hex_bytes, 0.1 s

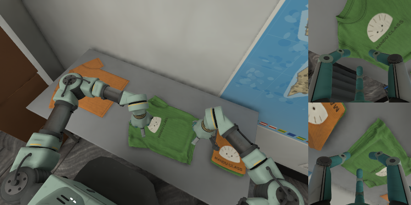R 243 753 283, 0 100 8, -99 -1 15, 53, tips 0 -34 147, 29 17 147, -30 17 147. L -38 768 328, 5 100 -2, 76 -2 65, 52, tips 0 34 146, 30 -17 147, -30 -17 147. Base. Camera 888, 2 85 53, 100 -3 0

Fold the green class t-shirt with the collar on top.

87C8197F080D8228A6A168008008008008008008008008008C67B27FB80881682CA21800800800800800800800800800800800800
